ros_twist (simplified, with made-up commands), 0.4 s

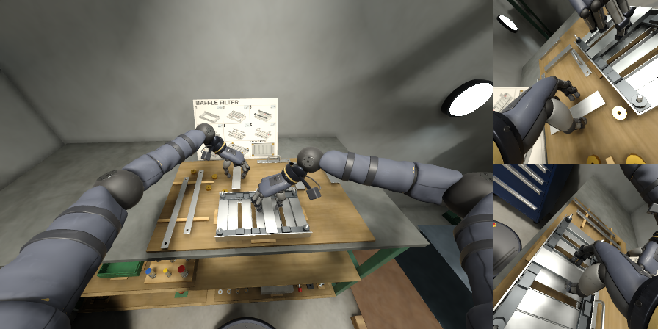R 474 -78 914, -1 0 -100, -4 100 0, 45, tips 15 17 125, 24 76 126, 7 76 126, -10 40 61, -22 40 55. L 645 44 902, 0 0 -100, 1 100 0, 45, tips 15 -17 124, 24 -76 125, 6 -76 125, -9 -41 66, -21 -39 60. Base. Camera 135 -1 1400, 76 0 -65, -1 -100 0

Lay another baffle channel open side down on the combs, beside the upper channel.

right_twist: {linear: {x: -0.001, y: 0.000, z: 0.016}, angular: {x: 0.00, y: 0.00, z: 0.00}}
right_gripper: {position: 0.044}
right_thumb: {thumb_x: 0.000, thumb_y: 0.002, thumb_z: 0.000}
right_index: {index_x: 0.000, index_y: 0.000, index_z: 0.000}
right_middle: {middle_x: -0.003, middle_y: -0.002, middle_z: 0.000}
right_ring: {ring_x: 0.000, ring_y: -0.001, ring_z: 0.007}
right_little: {little_x: -0.001, little_y: 0.000, little_z: 0.004}
left_twist: {linear: {x: 0.000, y: 0.000, z: 0.000}, angular: {x: 0.00, y: 0.00, z: 0.00}}
left_gripper: {position: 0.044}
left_thumb: {thumb_x: 0.000, thumb_y: 0.000, thumb_z: 0.000}
left_index: {index_x: 0.000, index_y: 0.000, index_z: 0.000}
left_middle: {middle_x: 0.000, middle_y: 0.000, middle_z: 0.000}
left_ring: {ring_x: 0.000, ring_y: 0.000, ring_z: 0.000}
left_little: {little_x: 0.000, little_y: 0.000, little_z: 0.000}
cmd_vel: {linear: {x: 0.000, y: 0.000}, angular: {z: 0.000}}
